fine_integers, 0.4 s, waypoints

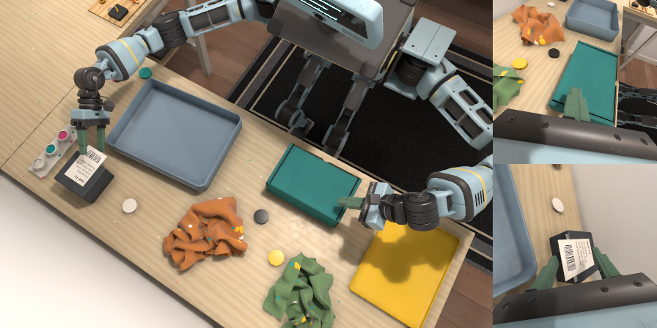R 785 -447 99, 75 42 -52, 56 2 83, 64. L 542 264 125, 14 -76 -64, -98 -17 0, 0. Base. Camera 889 240 1124, -28 -24 -93, -54 84 -5
78488,-44750,9869,15022,19309,12741,6429,54212,26408,12478,18668,-15689,8778,0,0,0,0

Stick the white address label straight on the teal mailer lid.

78476,-44731,9834,15027,19311,12744,1771,54189,26405,12479,18651,-15714,8806,47,-2,6,0
